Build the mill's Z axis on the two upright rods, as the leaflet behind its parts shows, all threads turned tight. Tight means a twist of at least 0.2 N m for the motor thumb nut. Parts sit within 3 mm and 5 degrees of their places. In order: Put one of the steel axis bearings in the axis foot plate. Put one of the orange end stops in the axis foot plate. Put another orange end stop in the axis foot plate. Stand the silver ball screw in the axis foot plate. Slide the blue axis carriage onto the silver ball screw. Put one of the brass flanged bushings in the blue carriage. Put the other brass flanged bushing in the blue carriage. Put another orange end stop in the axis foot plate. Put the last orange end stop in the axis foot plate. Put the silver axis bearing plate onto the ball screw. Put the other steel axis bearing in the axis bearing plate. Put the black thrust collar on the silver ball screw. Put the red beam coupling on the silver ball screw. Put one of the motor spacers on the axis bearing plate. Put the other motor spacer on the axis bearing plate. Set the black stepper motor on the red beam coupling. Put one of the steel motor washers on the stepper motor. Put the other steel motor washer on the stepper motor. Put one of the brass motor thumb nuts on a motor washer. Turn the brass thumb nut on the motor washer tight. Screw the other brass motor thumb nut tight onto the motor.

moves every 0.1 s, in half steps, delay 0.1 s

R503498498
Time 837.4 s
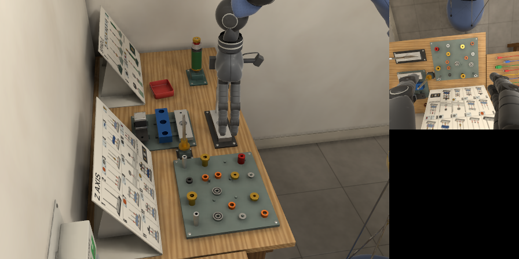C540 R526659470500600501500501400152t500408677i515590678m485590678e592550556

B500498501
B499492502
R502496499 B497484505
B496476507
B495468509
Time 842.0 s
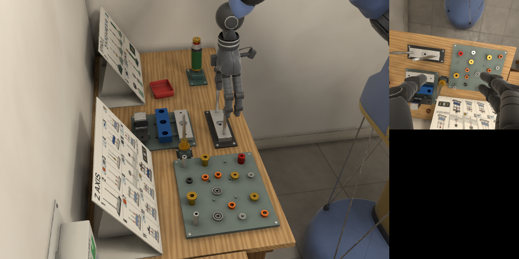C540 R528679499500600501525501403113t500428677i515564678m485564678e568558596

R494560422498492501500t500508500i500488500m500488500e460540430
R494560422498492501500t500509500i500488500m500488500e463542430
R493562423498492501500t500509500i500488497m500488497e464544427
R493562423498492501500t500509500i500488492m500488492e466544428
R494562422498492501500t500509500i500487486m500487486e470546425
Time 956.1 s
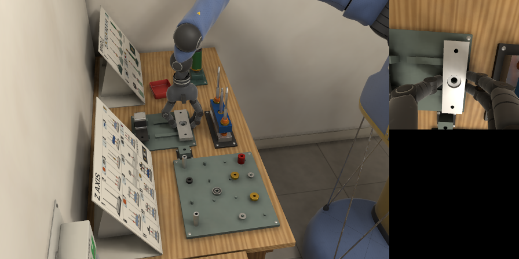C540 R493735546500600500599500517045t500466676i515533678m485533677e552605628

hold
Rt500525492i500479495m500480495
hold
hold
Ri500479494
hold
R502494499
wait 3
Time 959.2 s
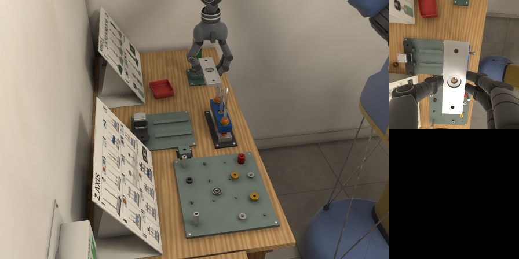C540 R517676546500600500599500517044t500467676i515533678m485533678e575569637

hold
R503496498
R503496498
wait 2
R514496499
R527498500499500498500
R544500502
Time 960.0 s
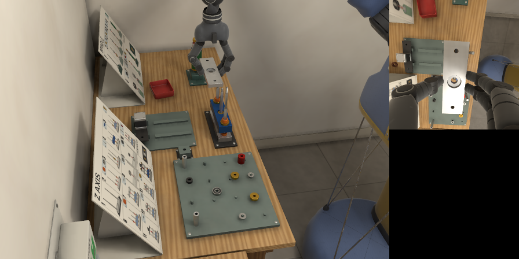C540 R520676546500600500599500517044t500467676i515533678m485533678e575570639

R552502503500500497500e511504522
R544508502e506504515
R530512500e501508512
R516518498e496512508
R507522500
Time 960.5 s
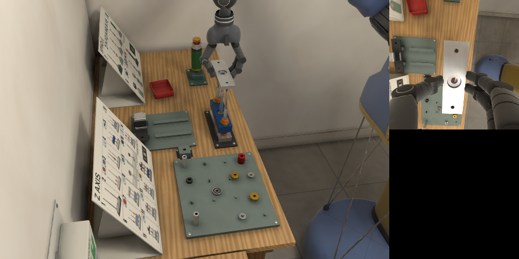C540 R529680547501600500599499517044t500467676i515533678m485533678e577571642

R503534500
R502546499
R503558498
R503560498e478534501
R503556498e480530500
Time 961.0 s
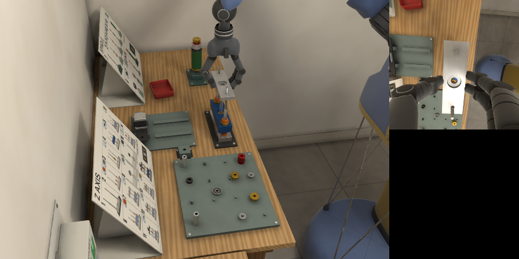C540 R529694547502600500599498517044t500466676i515533678m485533678e572578642

R503544500e484526499
R504530499e490522503
R503518498e492516503
R503506498
hold
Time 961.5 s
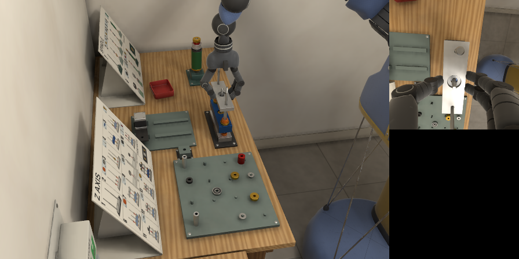C540 R529702547502600500599498517044t500466676i515533678m485533678e570582642

hold
R502500499t500520494i500485496m500486496
Rt500511499i500490499m500491499
Rt500489507i500508504m500509504
Rt500459505i500542504m500542504
Rt500449501i500543503m500544503
Rt500457495i500543497m500545496
